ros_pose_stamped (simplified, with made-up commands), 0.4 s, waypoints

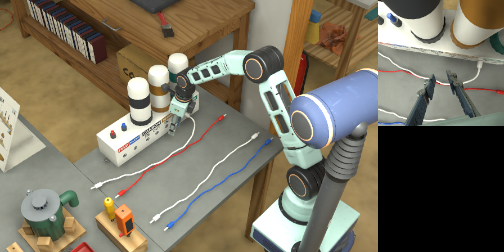R 623 -2 112, 20 8 -98, 41 -91 0, 36. Base. Camera -287 819 1422, 49 -48 -73, -71 -71 0
pose: {position: {x: 0.6232, y: -0.0022, z: 0.1118}, orientation: {x: -0.972, y: -0.207, z: -0.107, w: 0.021}}
gripper: {position: 0.0356}
base: {forward: 0.0000, left: 0.0000, turn_left: 0.000}

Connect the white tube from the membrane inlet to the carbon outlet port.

pose: {position: {x: 0.6137, y: 0.1426, z: 0.1063}, orientation: {x: -0.911, y: -0.397, z: -0.099, w: 0.042}}
